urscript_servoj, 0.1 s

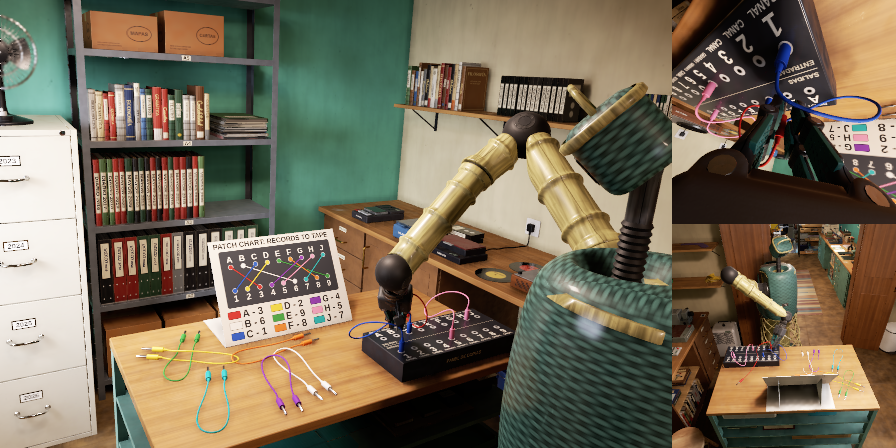R joints 134 27 37 129 -96 -80 149, 624 -234 956, 29 -57 -77, 88 47 -1, 12. Torso joints 600. Camera -149 907 1575, 64 -72 -26, -74 -67 5
servoj([2.3345, 0.4787, 0.6508, 2.2439, -1.6826, -1.3898, 2.5970])
rq_move(227)
set_torso([0.600])

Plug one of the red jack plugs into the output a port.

servoj([2.3027, 0.4693, 0.6430, 2.2397, -1.7071, -1.3792, 2.6223])
rq_move(255)
